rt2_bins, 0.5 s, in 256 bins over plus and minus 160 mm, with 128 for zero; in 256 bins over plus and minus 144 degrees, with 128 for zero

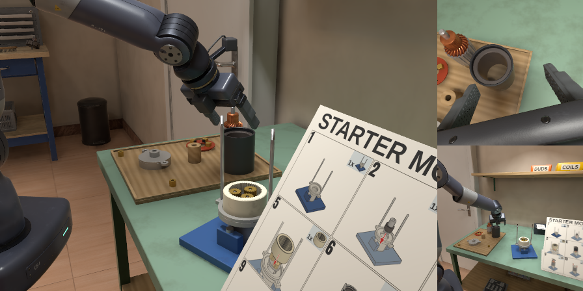R 534 169 140, 43 46 -78, 82 -56 12, 90. Camera 577 -656 394, -9 93 -35, 100 9 -1

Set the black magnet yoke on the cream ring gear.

0 116 146 123 133 131 125 46
